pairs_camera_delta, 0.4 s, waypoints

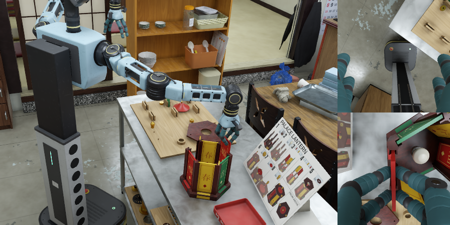R 247 118 1567, -5 86 52, -94 14 -32, 0, tips 19 -8 130, 19 7 131, -19 8 129, -19 -8 129. L -298 -452 2052, -5 86 51, 82 33 -47, 112, tips 19 66 131, 19 -66 131, -19 -66 131, -19 66 131. Base. Camera 1126, 5 -86 -52

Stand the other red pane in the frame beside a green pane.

R: position x=-2 y=+47 z=+27 rotation rx=+0.1 ry=+0.2 rz=-0.3 thumb thumb_x=+0 thumb_y=+15 thumb_z=-8 index index_x=+0 index_y=-24 index_z=-15 middle middle_x=+0 middle_y=-17 middle_z=-9 ring ring_x=+0 ring_y=+17 ring_z=-9 | L: position x=+0 y=+0 z=+0 | base forward=+0 left=+0 turn_left=+0.0
